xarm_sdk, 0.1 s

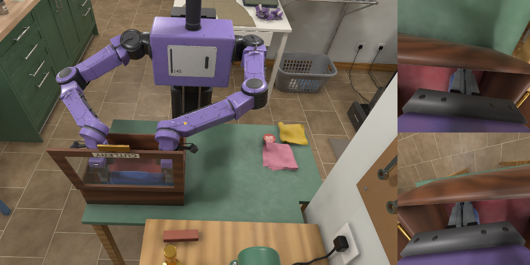R 555 -307 51, 18 0 -98, -98 -1 -18, 6. L 553 -68 52, 19 0 -98, 98 1 19, 6. Base. Camera 1131 8 931, -68 2 -73, -1 100 4
right.set_servo_cartesian([555.2, -306.9, 50.5, -169.4, 0.1, -89.4])
right.set_gripper_position(58)
left.set_servo_cartesian([553.3, -68.5, 51.7, 169.2, -0.1, 90.5])
left.set_gripper_position(57)
base.move(0.0, 0.0, 0.0)

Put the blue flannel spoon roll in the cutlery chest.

right.set_servo_cartesian([561.6, -306.4, 45.3, -168.1, 0.2, -89.4])
right.set_gripper_position(34)
left.set_servo_cartesian([559.3, -68.3, 46.5, 168.1, 0.0, 90.5])
left.set_gripper_position(21)
